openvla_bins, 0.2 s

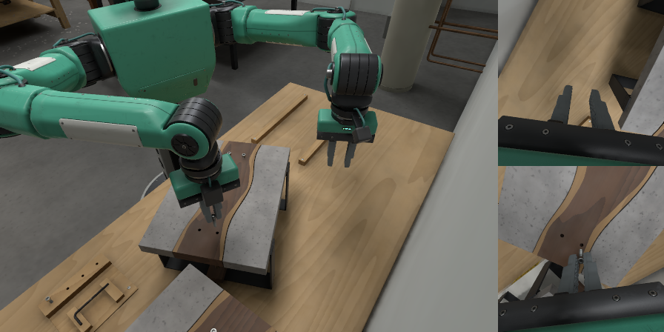R -71 93 600, 5 72 70, 91 -32 27, 9. L 202 -13 688, 6 72 69, -98 -8 17, 26. Base. Camera 1471, -5 -72 -69

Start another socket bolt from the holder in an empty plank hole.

129 132 131 128 128 127 0 128 128 128 128 128 128 60 128 128 128
